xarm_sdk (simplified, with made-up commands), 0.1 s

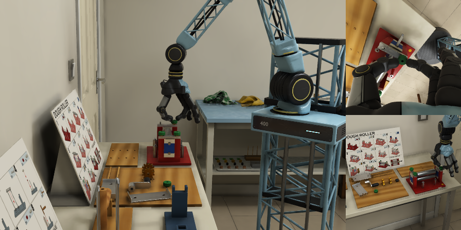R 372 -372 994, 0 0 -100, -94 35 0, 16, tips 0 -22 159, 30 96 176, 0 16 161, -30 96 176. Base. Camera 1805 712 1404, -78 -59 -21, -61 79 2
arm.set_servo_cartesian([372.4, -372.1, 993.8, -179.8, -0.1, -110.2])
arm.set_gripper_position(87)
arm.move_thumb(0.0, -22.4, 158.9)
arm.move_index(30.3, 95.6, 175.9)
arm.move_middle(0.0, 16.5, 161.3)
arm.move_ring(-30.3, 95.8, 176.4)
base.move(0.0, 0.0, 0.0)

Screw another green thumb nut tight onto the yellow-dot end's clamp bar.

arm.set_servo_cartesian([373.7, -371.5, 992.7, -179.8, -0.1, -133.7])
arm.set_gripper_position(5)
arm.move_thumb(0.0, -13.7, 154.1)
arm.move_index(30.3, 96.2, 175.5)
arm.move_middle(0.0, 0.8, 152.8)
arm.move_ring(-30.3, 95.7, 176.4)
base.move(0.1, 0.0, 0.0)
